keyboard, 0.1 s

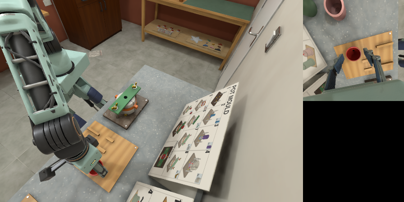R -175 559 123, -1 100 0, -86 0 51, 76. Base. Camera 1482, 5 79 61, 100 -6 0

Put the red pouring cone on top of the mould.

> f2 x26
